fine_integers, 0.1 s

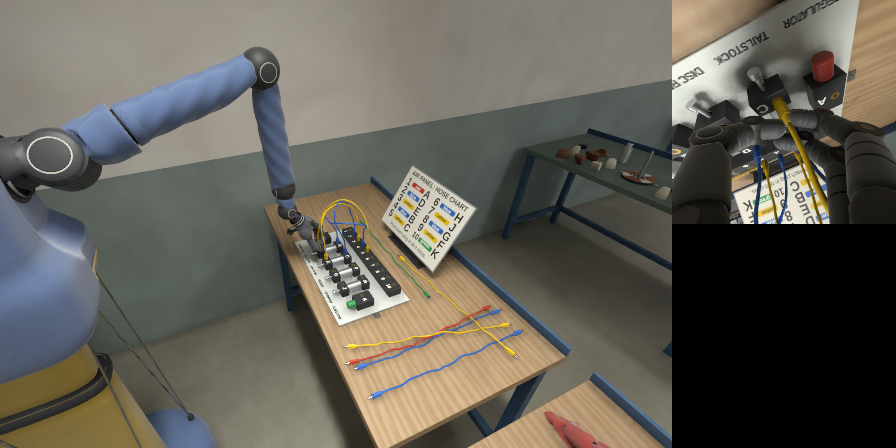R 229 -948 926, 7 -54 -84, 86 -39 32, 0, tips 0 -10 157, 15 15 158, -15 -1 155. Base. Camera -889 -530 1847, 75 -33 -57, -42 -91 -2
22924,-94805,92643,22370,13170,-3052,0,0,-984,15690,1517,1522,15791,-1517,-130,15518,0,0,0

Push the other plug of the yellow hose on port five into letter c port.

22725,-94714,91137,22366,13224,-3244,0,0,944,14289,1517,-1072,14833,-1517,-920,15030,0,-5,3
